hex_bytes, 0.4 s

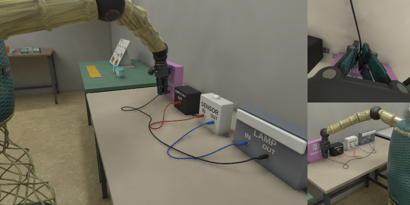R 51 345 1121, 8 100 4, -37 0 93, 11. Base. Camera 400, 0 35 94, 100 0 0

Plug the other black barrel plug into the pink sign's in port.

7AA7F78097FA7EE812FFE7FC800801
